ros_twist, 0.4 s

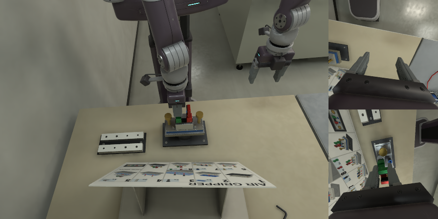R 461 -42 190, 0 0 -100, -99 11 0, 26. L 386 280 192, 1 0 -100, 12 99 0, 76. Base. Camera 837 -75 719, -59 -2 -81, 11 99 -10

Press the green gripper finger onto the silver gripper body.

right_twist: {linear: {x: -0.002, y: 0.001, z: -0.017}, angular: {x: 0.01, y: -0.01, z: 0.00}}
right_gripper: {position: 0.000}
left_twist: {linear: {x: -0.001, y: 0.001, z: 0.000}, angular: {x: 0.00, y: 0.00, z: 0.00}}
left_gripper: {position: 0.076}
cmd_vel: {linear: {x: 0.000, y: 0.000}, angular: {z: 0.000}}
